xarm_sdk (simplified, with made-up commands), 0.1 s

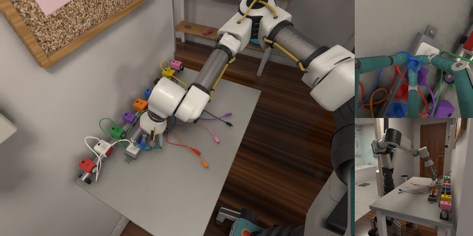R 590 -50 55, 37 15 -92, 93 -7 36, 4, tips 0 -17 199, 4 0 200, -3 0 200. Base. Camera 277 201 681, 32 -53 -79, -88 -47 -4
arm.set_servo_cartesian([590.2, -49.7, 55.4, 158.6, -9.3, 89.4])
arm.set_gripper_position(18)
arm.move_thumb(0.0, -17.0, 198.9)
arm.move_index(4.4, 0.4, 200.0)
arm.move_middle(-3.4, 0.2, 200.2)
base.move(0.0, 0.0, 0.0)

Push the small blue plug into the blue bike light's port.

arm.set_servo_cartesian([589.8, -49.6, 55.7, 158.6, -9.2, 89.3])
arm.set_gripper_position(58)
arm.move_thumb(0.0, -6.6, 196.1)
arm.move_index(-12.5, -6.8, 193.0)
arm.move_middle(13.5, -7.9, 193.1)
base.move(0.0, -0.1, 0.0)
